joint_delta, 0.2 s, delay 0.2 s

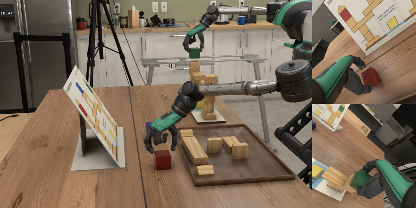R joints 66 104 -64 68 121 -60 -40, 367 -707 276, 0 0 -100, 100 -1 0, 46, tips 15 15 124, 24 76 125, 7 76 125, -10 43 56, -22 42 51. L joints 74 28 -85 74 40 -57 61, 638 106 70, 0 0 -100, -100 -3 0, 56, tips 15 -11 125, 24 -82 125, 6 -83 126, -10 -40 66, -21 -39 59. Torso joints 257. Base. Camera 775 1336 580, -9 -96 -28, -99 10 -2

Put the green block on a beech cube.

R502501479502520516483485t501514498i499494499m500492498r500499500l501500500 L500500500501500500500501t500500500i500500500m500500500l500500499 B500500500
